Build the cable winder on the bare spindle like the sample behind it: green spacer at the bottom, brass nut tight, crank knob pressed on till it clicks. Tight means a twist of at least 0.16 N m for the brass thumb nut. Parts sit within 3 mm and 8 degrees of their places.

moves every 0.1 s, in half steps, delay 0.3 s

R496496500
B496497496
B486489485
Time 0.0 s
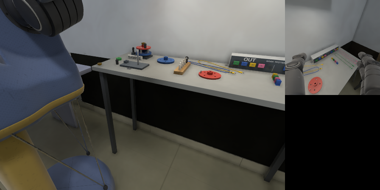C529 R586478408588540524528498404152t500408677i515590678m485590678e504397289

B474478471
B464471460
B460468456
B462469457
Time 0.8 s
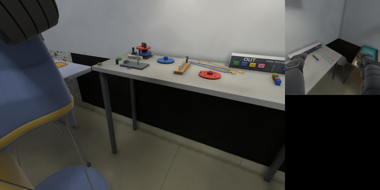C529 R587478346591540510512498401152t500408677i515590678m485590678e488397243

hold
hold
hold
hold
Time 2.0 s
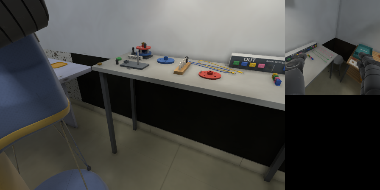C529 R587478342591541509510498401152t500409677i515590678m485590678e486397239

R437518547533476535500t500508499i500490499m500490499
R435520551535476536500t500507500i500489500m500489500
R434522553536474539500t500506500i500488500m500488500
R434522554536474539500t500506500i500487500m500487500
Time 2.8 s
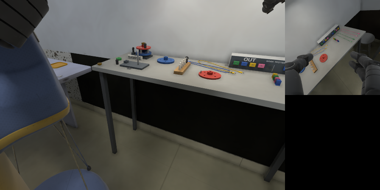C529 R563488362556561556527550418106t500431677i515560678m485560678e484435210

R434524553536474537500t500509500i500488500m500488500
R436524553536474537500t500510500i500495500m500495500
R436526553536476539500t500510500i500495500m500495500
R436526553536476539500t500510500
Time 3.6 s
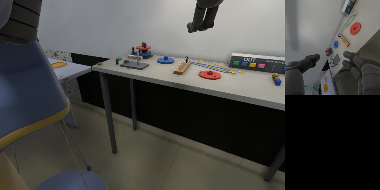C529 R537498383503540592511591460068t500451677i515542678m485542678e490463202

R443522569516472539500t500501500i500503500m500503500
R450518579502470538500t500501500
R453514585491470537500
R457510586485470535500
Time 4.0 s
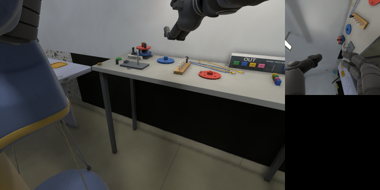C529 R523504396478517596490598481058t500457677i515538678m485538678e502473207

R461508583482470532500
R460508581482470532500
R460506581481470529500
R459508582479472528500
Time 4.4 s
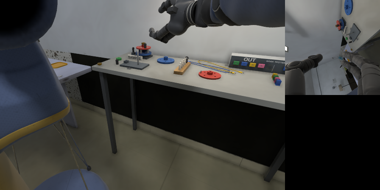C529 R514507413454514588470591470059t500458676i515540678m485540678e527485224

R459506582477472523500e582552626
R460506581473472517500
R462504580472472510500
R462506580470472505500
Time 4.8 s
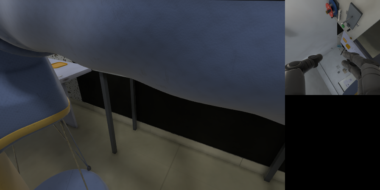C529 R505509430434513574460577451059t500458676i515540678m485540678e548500248

R460506579467472501500
R460506579466472499500
R460508579468474498500e539478664
R460510579469474496500e527464663
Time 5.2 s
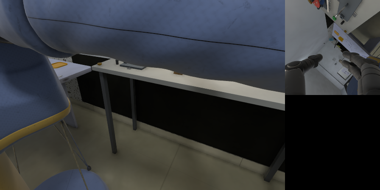C529 R498511446419521555467561428059t500458676i515540678m485540678e564507279

R457512582469480485500e516442663
R454516585471486475500e508426662
R450518583479494463500e497410646
R451522579484500456500
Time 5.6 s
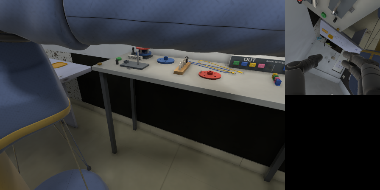C529 R490513462411532532484543411060t500458676i515540678m485540678e572504315

R453524576486502451500
R453524576486502451500
R451524575488502451500
R453526576488502451500
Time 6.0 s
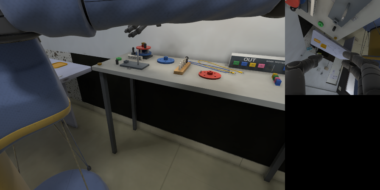C529 R479520481424561521498530405060t500458676i515540678m485540678e570482354

R454524572488502451500e428398635
R455524570489502454500e417404630
R457522566490502457500e409414624
R458524565489502459500
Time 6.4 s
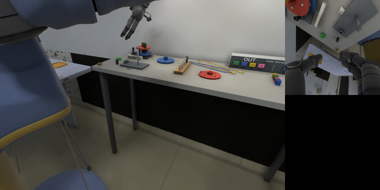C529 R470526497448584514506520402060t500458676i515540678m485540678e558462383

R458522563491502459500
R458524563490502461500
R459526561490502461500
R465534552492502466500e381452591
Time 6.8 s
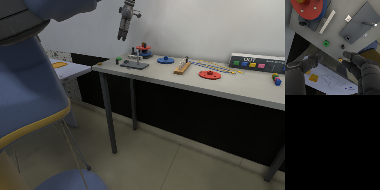C529 R464531509471595507509510401060t500458676i515540678m485540678e543449402

R472546540494500474500e393452568
R484556523498500484500e420456540
R492564510e456478523
R498548499e487500510
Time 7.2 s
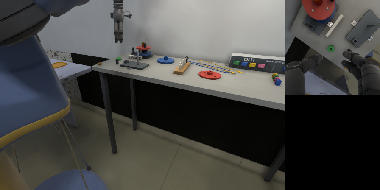C529 R457539521497600500509500400060t500458676i515540678m485540678e514435427

R499524497502500501500
hold
hold
hold
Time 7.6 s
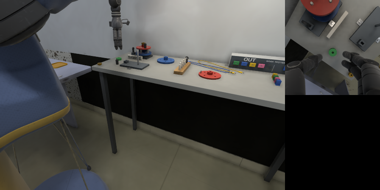C529 R456549522500600500509500400060t500458676i515540678m485540678e508432430

hold
hold
R496496498
hold
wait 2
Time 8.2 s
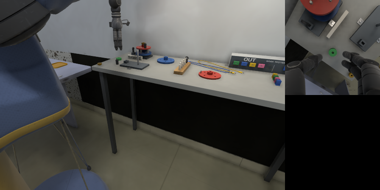C529 R456549522500600500510500400060t500458676i515540678m485540678e508432430

R496510500t500505500i500496500m500496500
R494524500
R492530499t500505500i500496500m500496500
R494528500t500504500i500496500m500496500
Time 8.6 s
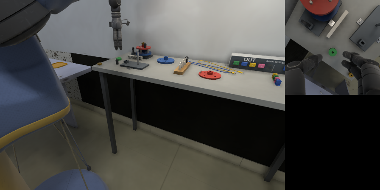C529 R456549522500600500509500400059t500458676i515540678m485540678e508432429

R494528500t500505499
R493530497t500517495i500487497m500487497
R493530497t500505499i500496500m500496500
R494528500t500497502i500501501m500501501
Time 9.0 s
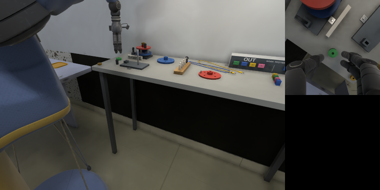C529 R454556522500600500510500400047t500465676i515535678m485535678e509436432

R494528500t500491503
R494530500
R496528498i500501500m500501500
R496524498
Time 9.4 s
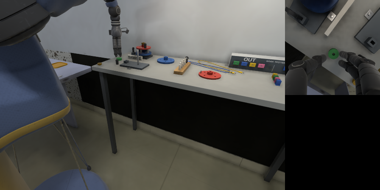C529 R454562522500600500510500400039t500469676i515531678m485531678e509440433

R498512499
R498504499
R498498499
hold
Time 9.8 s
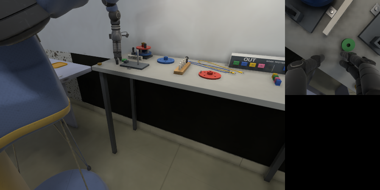C529 R453568522500600500510500400045t500466677i515533678m485533678e509444435

R498490499
R498456499
R498422499500504500500e491454485
R501416498500512500500
R505436493498520499500
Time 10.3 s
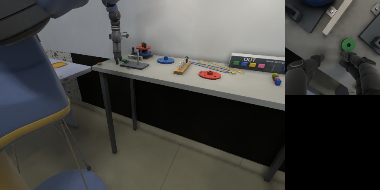C529 R453567522500600500510500400045t500466677i515533678m485533678e509442434

R510466491498532499500
R510486491500542500500
R512498488500546500500e516508492
R513498486500548500500e505488489
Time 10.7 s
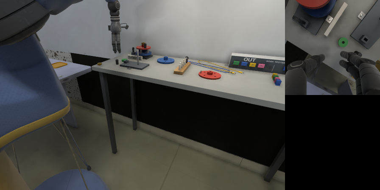C529 R454552521500600500499500400045t500466677i515533678m485533678e510435430

R513496486498548499500e505490489
R513498486498548499500e515506491
R512500488500548500500
R514500488500546500500
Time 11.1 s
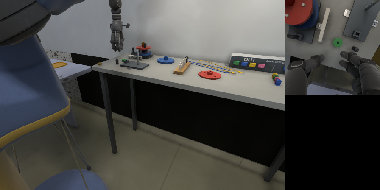C529 R457551519500600500466500406045t500466677i515533678m485533678e512434427

R514498487500546500500e508494490
R512496488500548500500e501482487
R510496487500548500500e508496490
R512500488498548499500
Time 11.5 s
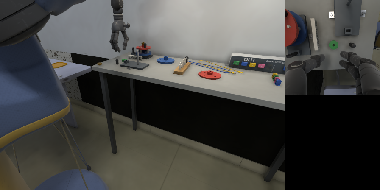C529 R461552516500600500436500423045t500466677i515533678m485533678e516435425

R514498488498548499500
R514500488500544500500e513504490
R506498492500528500500e503494493
hold
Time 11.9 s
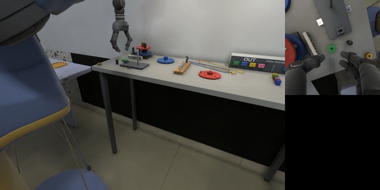C529 R464551513500600500413500450045t500466677i515533678m485533678e519436423

hold
hold
R498518499
R498536499
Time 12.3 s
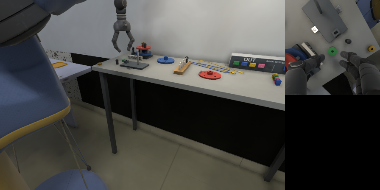C529 R465551512500600500406500466045t500466677i515533678m485533678e519434421

R498546499
R497544501
R497542501
R496542500
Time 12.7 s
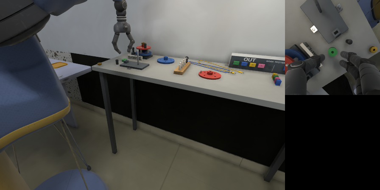C529 R465557512500600500406500466045t500466677i515533678m485533678e520438423

R497534501
R498522499e501514507
R498510499e498504504
hold
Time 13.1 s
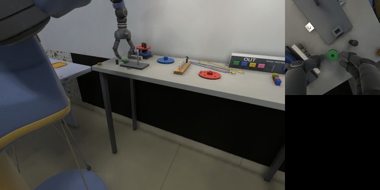C529 R465565512500600500406500465045t500466677i515533678m485533678e521443425

hold
hold
Rt500504500i500496500m500496500
Rt500505500i500495500m500495500
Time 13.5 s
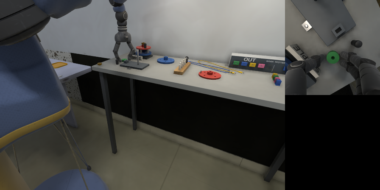C529 R465568512500600500406500465045t500466677i515533678m485533678e521444426

Rt500505500i500495500m500495500
Rt500505500i500495500m500495500
Rt500505500i500495500m500495500
Rt500505500i500495500m500495500
Rt500502499i500499499m500499499
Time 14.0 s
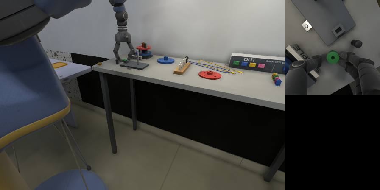C529 R465568512500600500406500465035t500470677i515528678m485528678e521444426

Rt500507497i500496498m500496498
Rt500511496i500492497m500493497
Rt500512496i500491497m500491497
Ri500491498m500491498
hold
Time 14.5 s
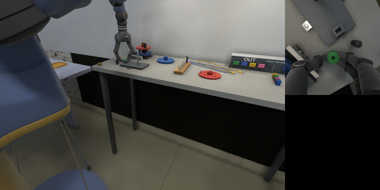C529 R465568512500600500406500465030t500473676i515526678m485526678e521444426

hold
hold
hold
hold
R498464499
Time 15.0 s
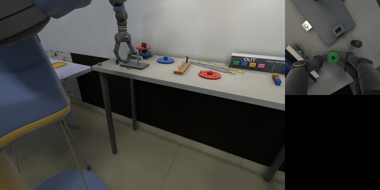C529 R465568512500600500406500465030t500473676i515526678m485526678e521444426

R498430499
R497406501
R498406499500498500500
R502412496500494500500e488446477
R506424492498488499500e490450476
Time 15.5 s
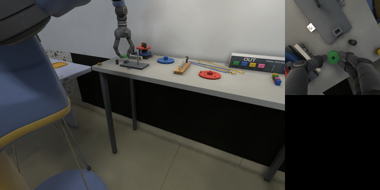C529 R466559512500600500406500465030t500473676i515526678m485526678e521440424

R511442485498480499500e497462475
R516460478500472500500e507472473
R521476470500466500500
R523488466500460500500
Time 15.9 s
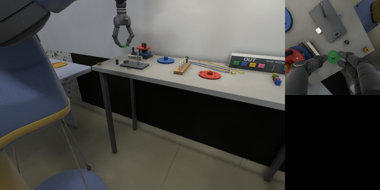C529 R467541510500600500409500458030t500473676i515526678m485526678e519427417

R524496463500456500500
R525500461498454499500
R527498461498456499500
R524498463500456500500e517484464
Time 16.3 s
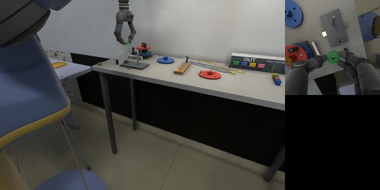C529 R471538505500600500422500437030t500473676i515526678m485526678e522423411

R526498463500456500500e518484462
R527498461500454500500e517486464
R527498461500454500500e517486464
R527498461500456500500e516488463
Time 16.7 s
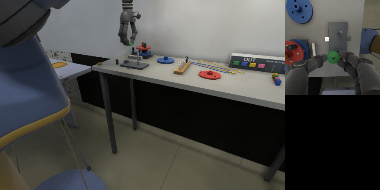C529 R478538497500600500446500416030t500473676i515526678m485526678e526420404

R524498463500456500500e516490463
R526498463500456500500e516490463
R526498463500454500500
R524498464500458500500
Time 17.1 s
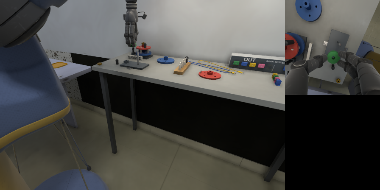C529 R485538488500600500481500402030t500473676i515526678m485526678e530416393

R514498478498474499500
R504496491
hold
R497498501500500500500
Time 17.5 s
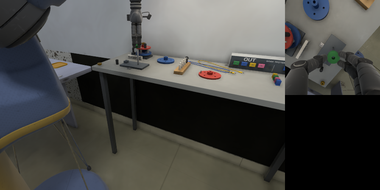C529 R490538481500600500508500400030t500473676i515526678m485526678e532413387

hold
hold
R496504500
R496512505499500497500
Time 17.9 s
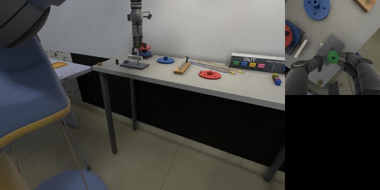C529 R490538481500600500509500400030t500473676i515526678m485526678e532413386

R496518505
R497522503
R497524501
R498528499
